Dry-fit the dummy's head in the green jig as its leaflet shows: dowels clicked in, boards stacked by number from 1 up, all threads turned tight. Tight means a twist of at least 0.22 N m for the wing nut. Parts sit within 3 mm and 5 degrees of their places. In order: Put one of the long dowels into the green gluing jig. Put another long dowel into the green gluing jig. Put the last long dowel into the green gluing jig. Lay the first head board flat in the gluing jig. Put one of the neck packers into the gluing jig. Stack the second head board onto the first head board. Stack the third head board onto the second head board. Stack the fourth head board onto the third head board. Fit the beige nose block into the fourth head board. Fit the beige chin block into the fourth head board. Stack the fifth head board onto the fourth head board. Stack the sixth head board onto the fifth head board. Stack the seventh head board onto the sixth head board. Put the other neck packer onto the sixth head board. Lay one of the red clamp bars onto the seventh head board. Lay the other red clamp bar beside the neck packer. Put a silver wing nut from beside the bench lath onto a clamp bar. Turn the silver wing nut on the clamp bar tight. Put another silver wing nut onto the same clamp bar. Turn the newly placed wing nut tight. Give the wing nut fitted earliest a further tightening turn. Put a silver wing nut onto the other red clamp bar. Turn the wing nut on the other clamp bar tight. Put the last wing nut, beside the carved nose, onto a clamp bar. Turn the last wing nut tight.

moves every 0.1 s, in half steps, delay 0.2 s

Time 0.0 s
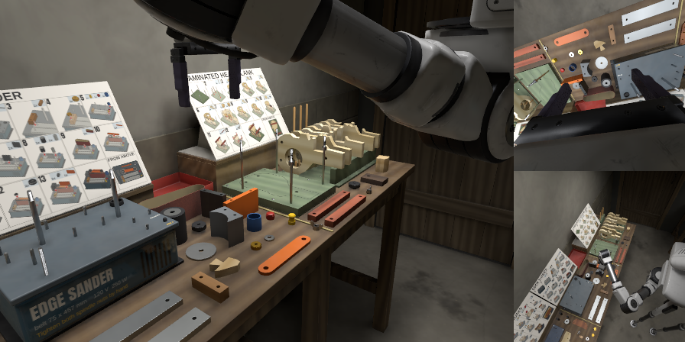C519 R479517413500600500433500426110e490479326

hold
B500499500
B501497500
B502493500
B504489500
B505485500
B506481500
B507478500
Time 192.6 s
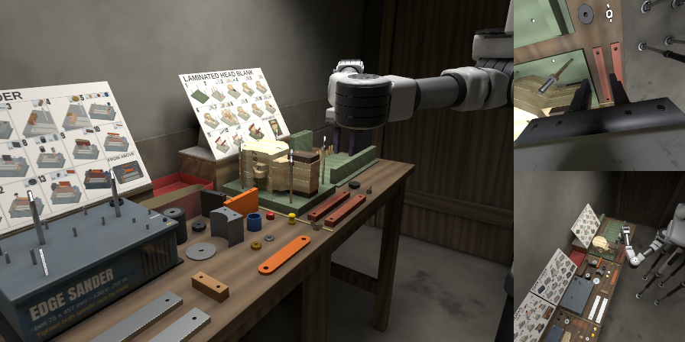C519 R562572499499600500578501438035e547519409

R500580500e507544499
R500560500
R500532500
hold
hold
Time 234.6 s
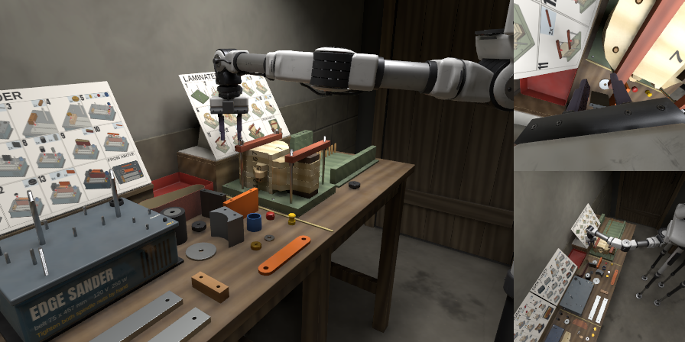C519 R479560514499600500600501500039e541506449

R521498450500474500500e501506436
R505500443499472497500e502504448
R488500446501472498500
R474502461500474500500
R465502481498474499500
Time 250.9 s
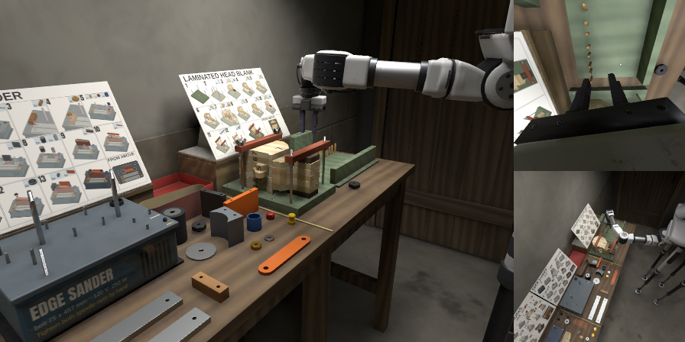C519 R544567563500600500589501454032e545507472

B509483500
B513478500
R499500502 B516473500
B519468501
B521464501
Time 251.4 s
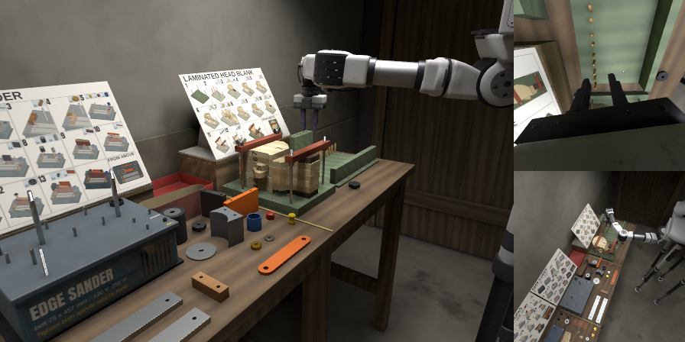C519 R546567571500600501589501454032e547507479

B522461501
B524458500
B525456500
B526455500
B526455501
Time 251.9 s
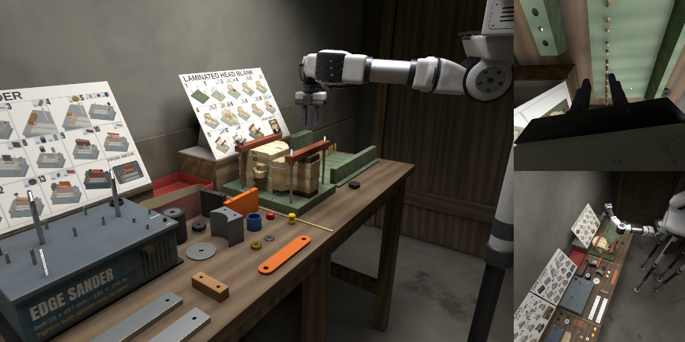C519 R550567593500600501589501454032e551507499

B526455501
B525456501
B524458500
B523460500
B521464500
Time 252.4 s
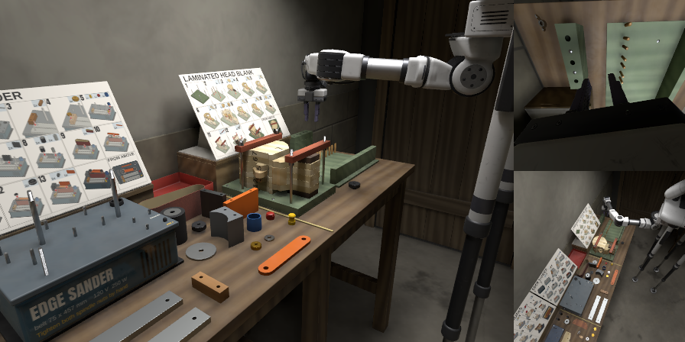C519 R555567618500600500589501455032e556507525

B519468501
B516473501
B513477500
B510482500
B507488500
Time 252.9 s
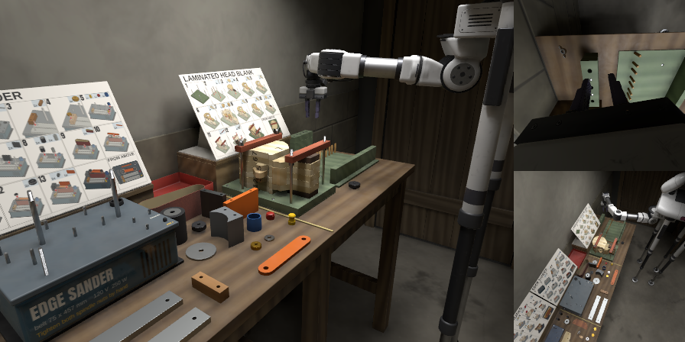C519 R559567637500600500589501455032e560507545

B503494500
hold
hold
hold
hold
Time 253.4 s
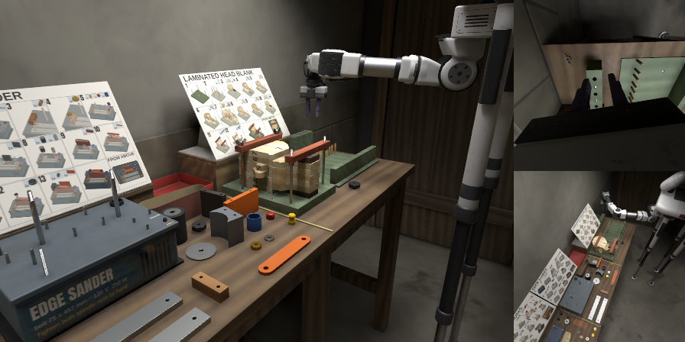C519 R560567642500600500589501455032e562507551

hold
hold
R500474500
R496458505
R476484522
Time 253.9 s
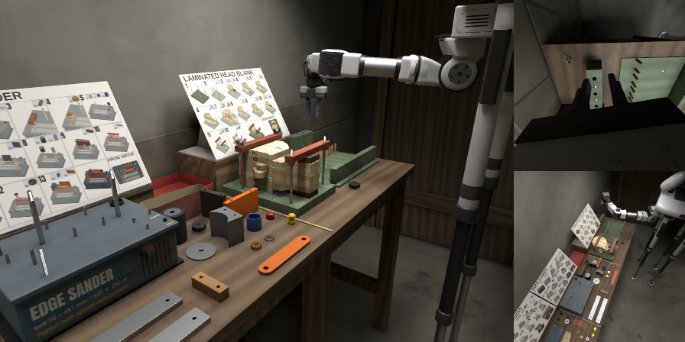C519 R560567642500600500589501455032e562507551

R457534539
R442566552
R439574553
R446582548
R454590540
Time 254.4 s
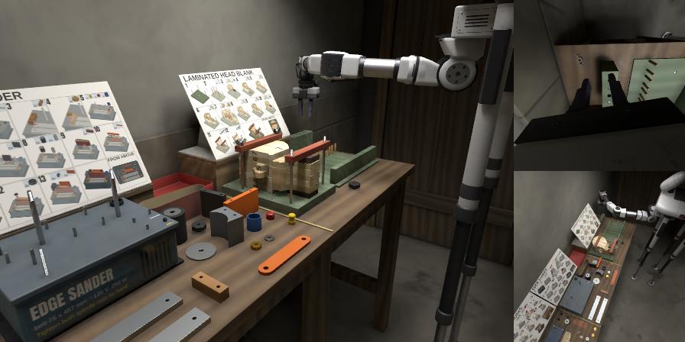C519 R551570650500600500589500455032e564509559

R465592532501502503500
R473584525
R484568515
R493552506
R497530501
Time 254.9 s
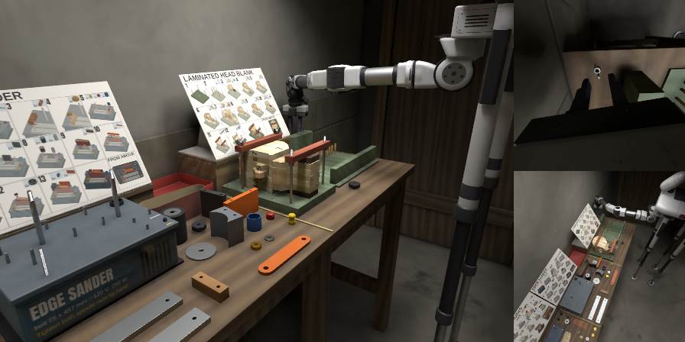C519 R541591659500600500589500454032e573521574

hold
R500502500
hold
R500500500
hold
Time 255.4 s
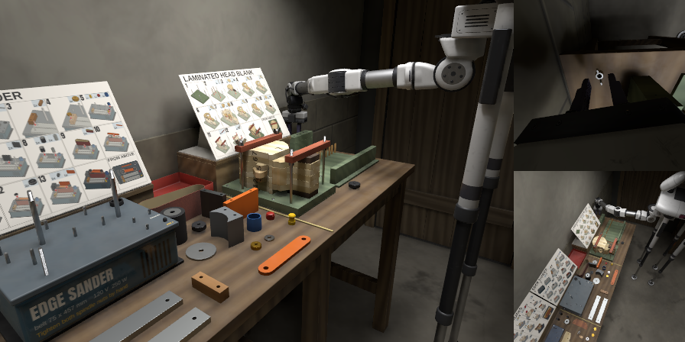C519 R541597659499600501589501454032e575525576

hold
R498516499498494499500
R498532499498490499500
R498542499498492499500
R500536500
R500522500
hold
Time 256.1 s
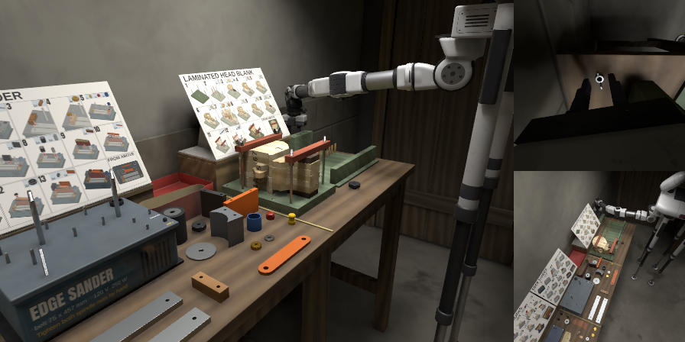C519 R540602659500600500591500458032e577527577

hold
R500500500500498500468
hold
R500500500500500500500
hold
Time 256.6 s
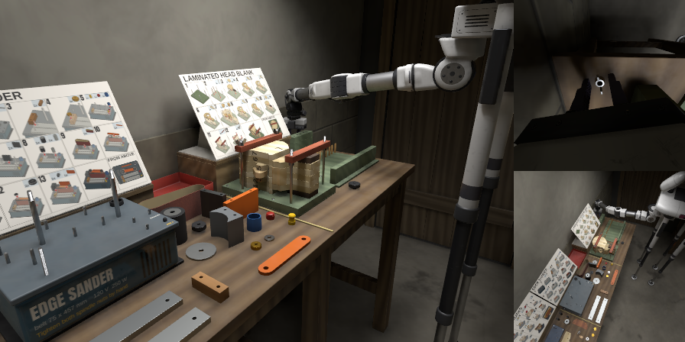C519 R540604659500600500591500459032e577529578

hold
hold
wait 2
R502470496
R502438490500498500500
R501412470500492500500
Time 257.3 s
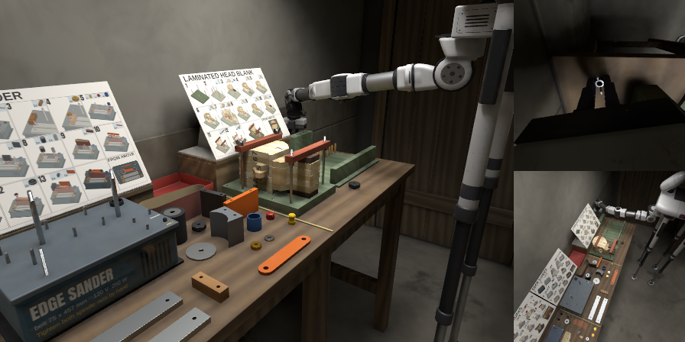C519 R540604659500600500591500459016e577529578

R504410444501486498500
R504408431501482498500
R507410426499480497500
R508416422498480499500
R507426415498478499500
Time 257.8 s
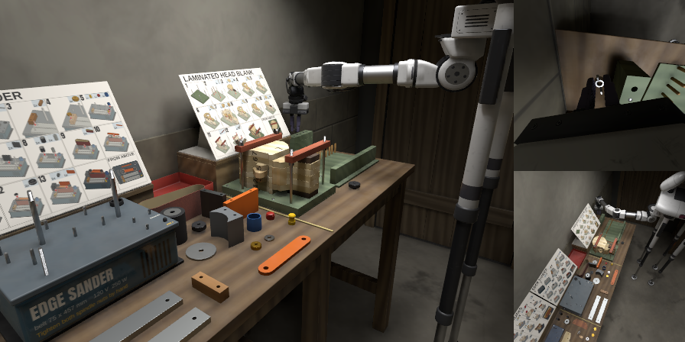C519 R541583648499600500595501468016e566518562

R506440408500476500500
R508454400501474498500
R510466392499472497500
R509472387499472497500
R508476386498472499500e499486386
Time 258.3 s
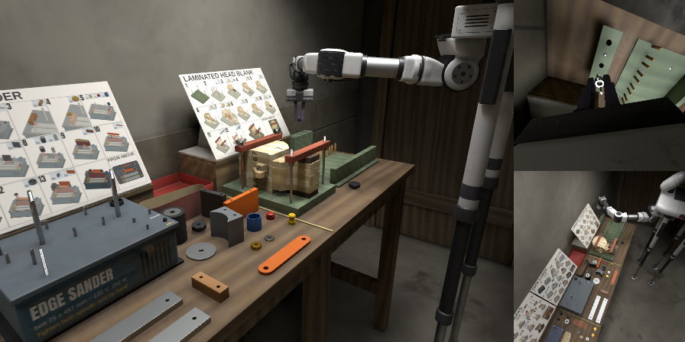C519 R543567624499600500599501488016e558507538

R508476386500470500500e506488385
R509476387501470498500
R510476385501470498500
R510476385499470497500
R508476386498470499500
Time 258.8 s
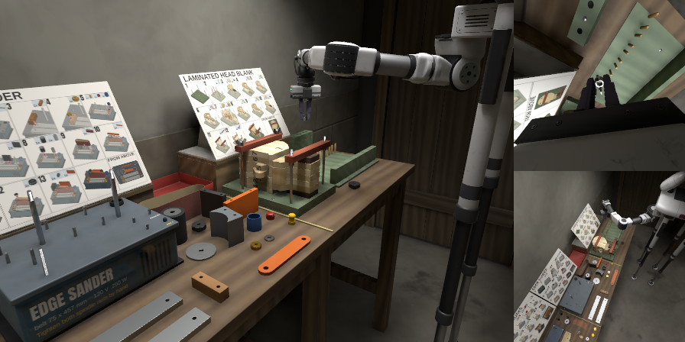C519 R545561596499600501599501513016e558503509

R508476386500470500500
R508474386500472500500
R508476386501472498500
R508476386499470497500
R508476386498470499500
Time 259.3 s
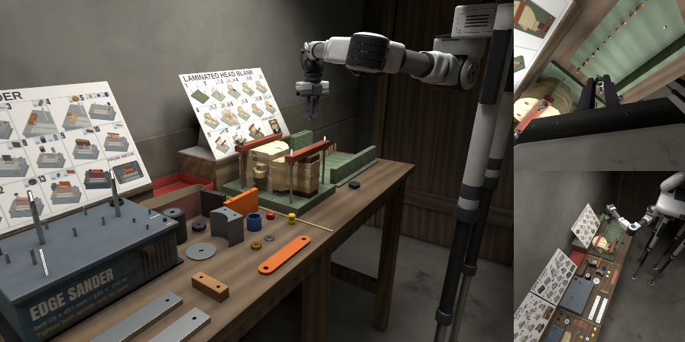C519 R548555567499600500593501538016e568498481

R509476387500472500500
R509478387500472500500
R508482384500470500500e585502423
R508486384500470500500e586510430
R507492388500472500500e587510437
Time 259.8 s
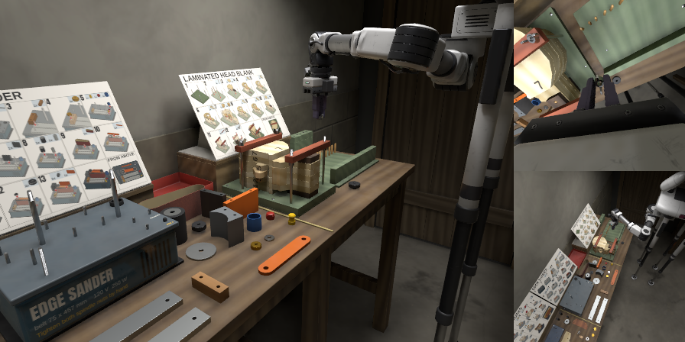C519 R550549538499600500580501560016e587496458

R507502406500476500500
R506514427498480499500
R502530459
R500540482
R501532498500500500500
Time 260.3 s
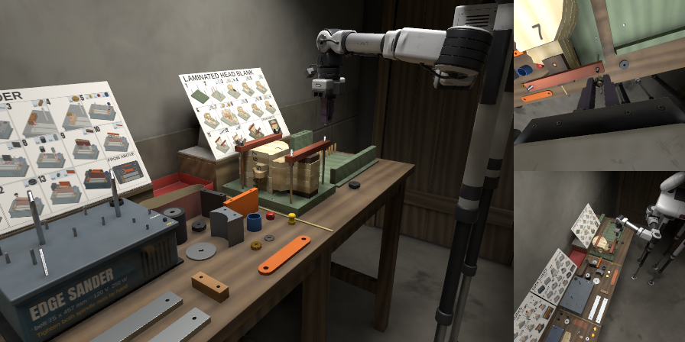C519 R552549514499600500565501576016e607498443

hold
hold
hold
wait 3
R495508506
R490518513
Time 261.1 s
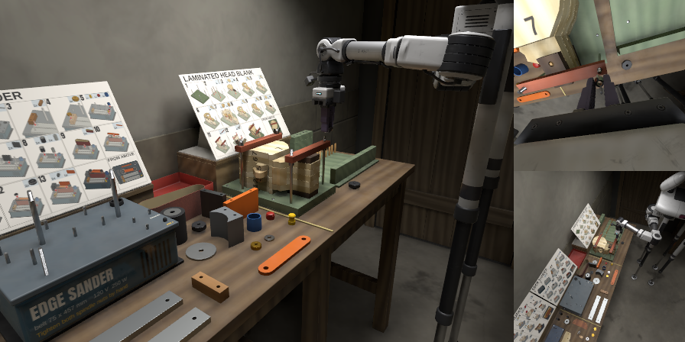C519 R552554513499600500565501576016e608501442

R490522511
R495518506
R499518502
R500520500
R500518500
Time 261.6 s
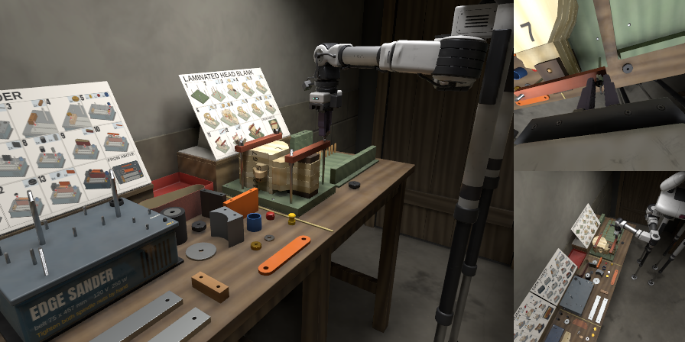C519 R550558515499600500565501576016e606502443

R500512500
R500506500
hold
hold
R498504499500550500500
R498504499500600500500
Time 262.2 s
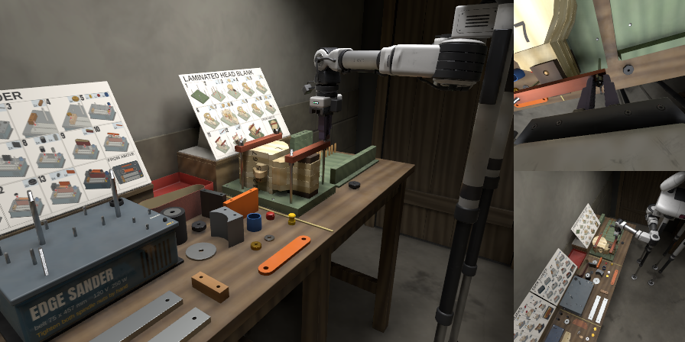C519 R550561515499600500565501576016e605504443

R498504499499626502500
R498504499499628502500
R498502499497628501500
R496504498497620501524e496522500
R496502498499580502500
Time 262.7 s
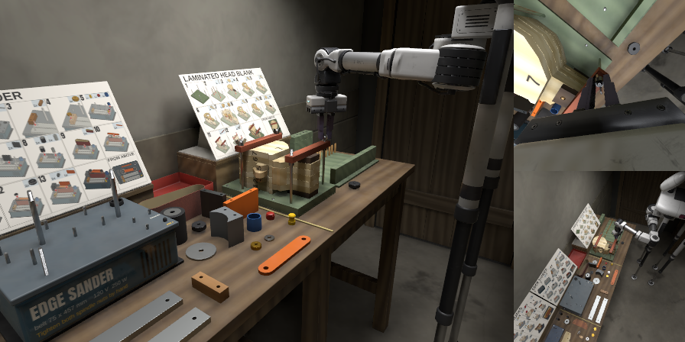C519 R550561515499600501600501510016e605507443

hold
hold
R498502499500502500500
R500500500
R496500498500498500500
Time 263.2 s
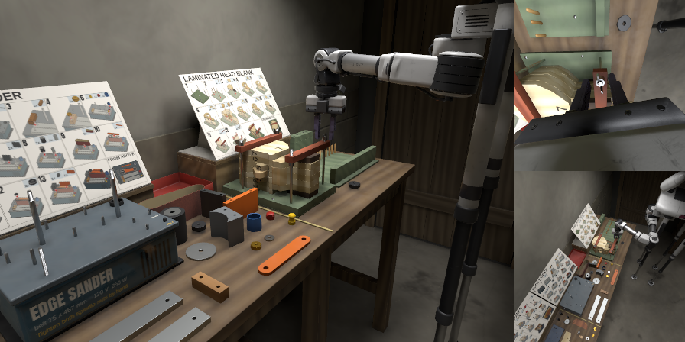C519 R550561515499600500589501454039e605509442

R480496486500488500500
R463490476500480500500
R455492479500474500500
R459496494500474500500
R467500513500474500500
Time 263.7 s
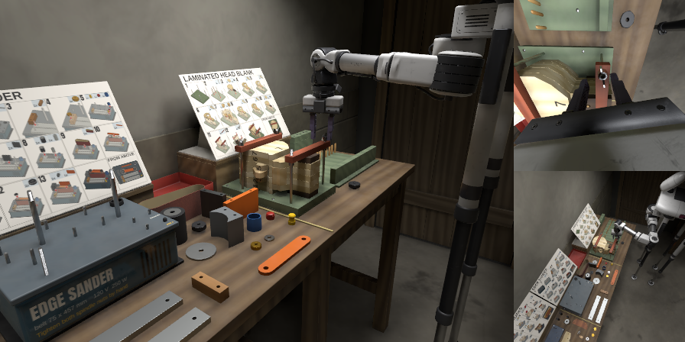C519 R546561512499600501592501460040e605509443

R475500530499472502500
R489500541499472502500
R506500543500472500500
R522500537500474500500
R532500522500474500500
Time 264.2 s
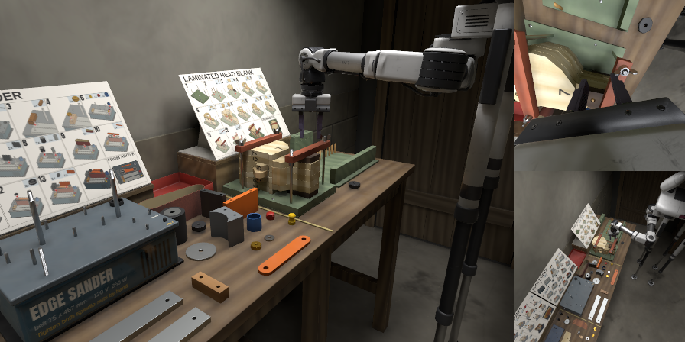C519 R539560516499600500599501483040e598507447

R538500500502472501500
R538500480502472501500
R531500464501472498500
R520500450501474498500
R504500444501474498500
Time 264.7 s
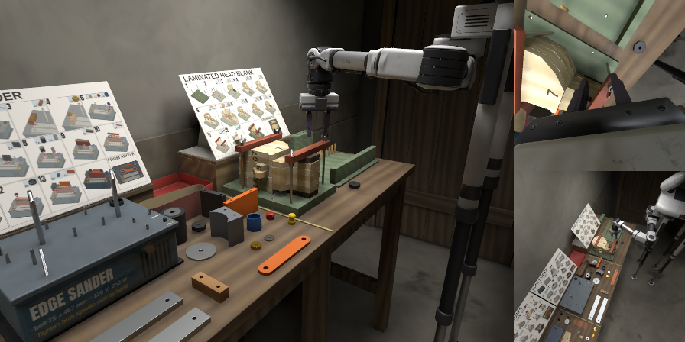C519 R546560519498600500600502507039e600506446

R490500447498474499500
R475500464498472499500
R465500481500472500500
R462500502500472500500
R464500520500474500500
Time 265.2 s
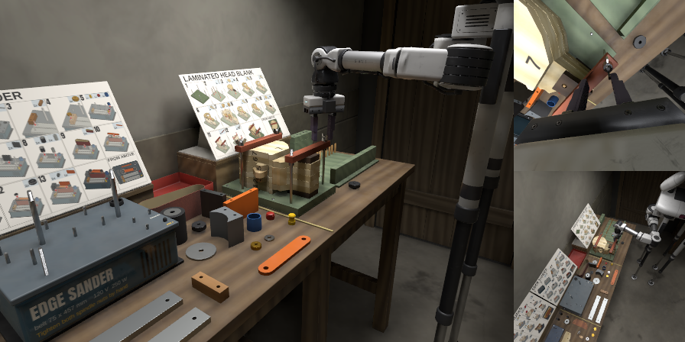C519 R547560508499600500595501531040e608506441

R476500537499474502500
R488500543499472502500
R506500538500472500500
R524500529502474501500
R538500514502474501500
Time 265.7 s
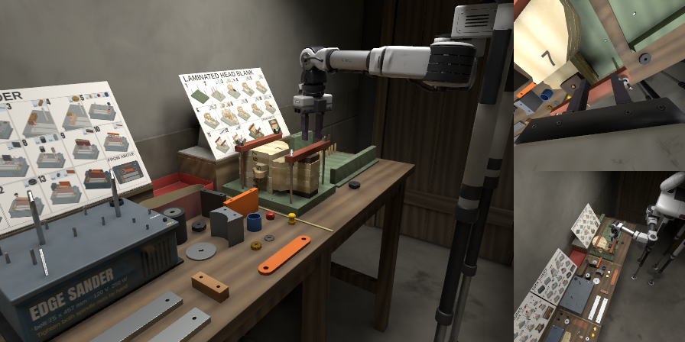C519 R540560513499600500585501553039e601504445

R546500497500474500500
R547500476500472500500
R540500462500472500500
R527500453501472498500
R511500454501474498500e540506481
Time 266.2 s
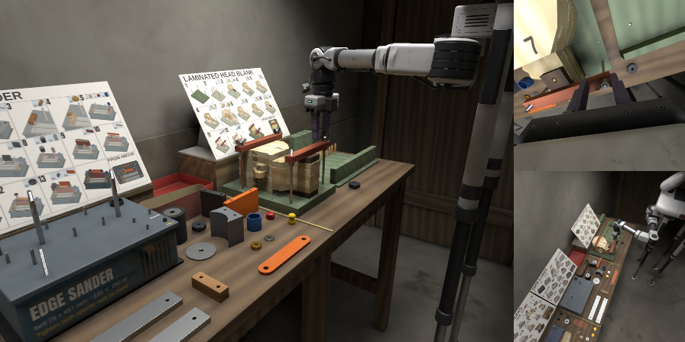C519 R548560515499600500570501571039e605503443

R489500462500474500500e520508492
R473500474500474500500
R460500490500472500500
R457500506500472500500
R462500524500474500500
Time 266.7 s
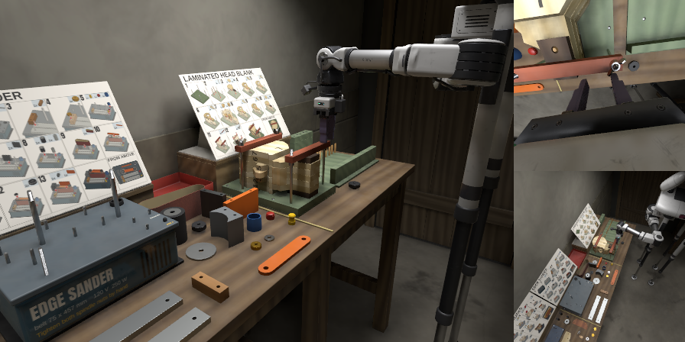C519 R549560505499600500552500586040e613504439

R473500534500474500500
R495500538500474500500
R517500535500472500500
R535500523500472500500
R546500511502474501500
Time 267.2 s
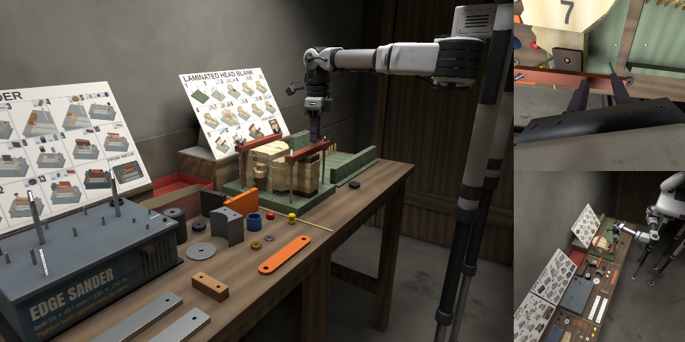C519 R542560510499600500530500595039e604502444

R534500503502484501500
hold
hold
hold
hold
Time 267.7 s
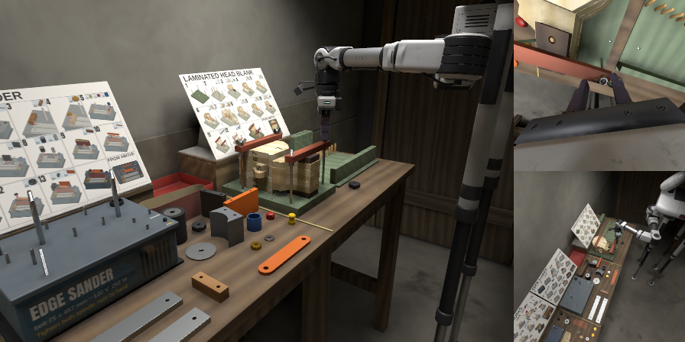C519 R550560513499600501513500599040e607501442

hold
R501504507
R503508512500500500460
R503508512
hold
hold
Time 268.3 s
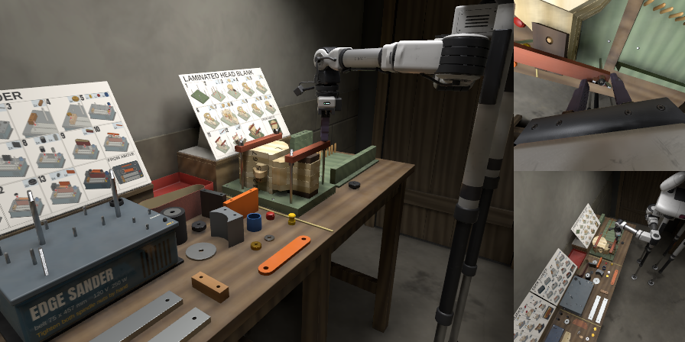C519 R550561514499600501513500599040e606501443

hold
hold
R500500500500508500500
R500500500500542500500
R499500502498582499500
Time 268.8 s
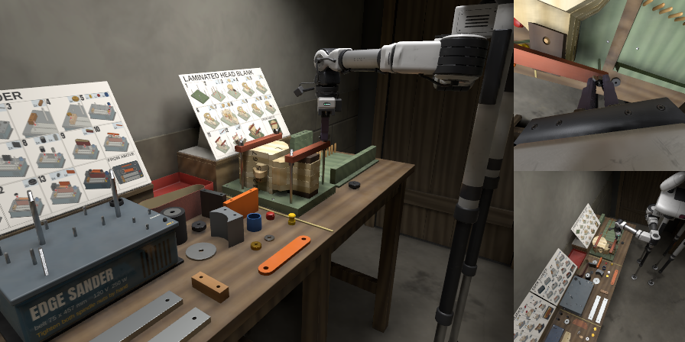C519 R550562515499600500513500599014e606501443

R500500500498606499500
R500500500500610500500
R498500499502610501500
R498500499499610502500
R498500499499612502500
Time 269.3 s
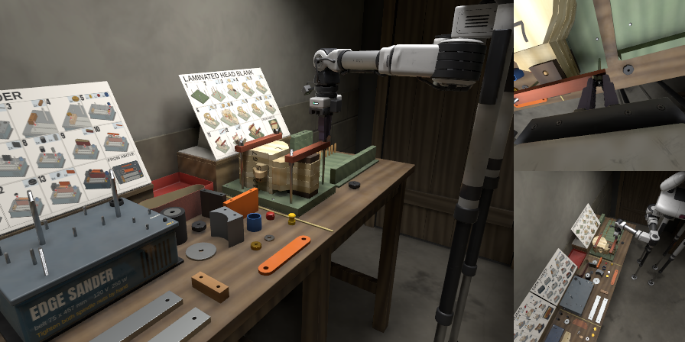C519 R550562515500600500572500570014e605504443

R498500499499608502500e498520499
R496500498499592502500
R496500498499570502500
R496500498499540502500
R496500500499518502500
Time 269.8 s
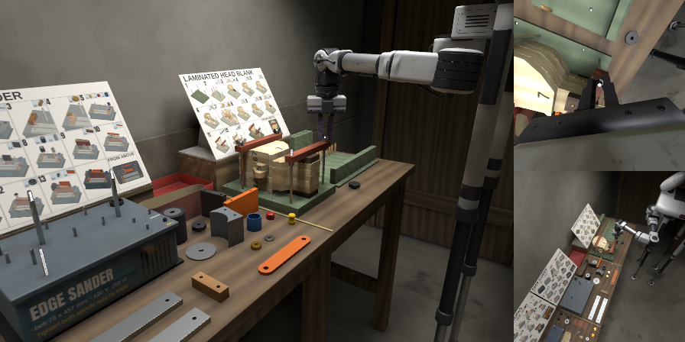C519 R550561515500600500599500486015e605508443

hold
hold
R496500500501502503530
hold
hold
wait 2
